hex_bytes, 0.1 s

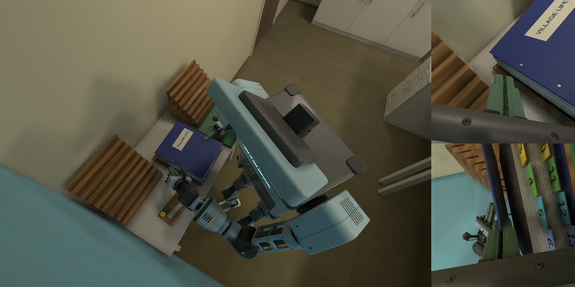R 6 1034 595, -77 9 -63, 5 100 9, 3. L -163 1007 397, -49 44 75, 80 57 18, 4. Base. Camera 1126, 5 87 48, 100 -6 0

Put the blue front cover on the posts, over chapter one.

7FD821807800800800FFF800800800800800800F03800800800
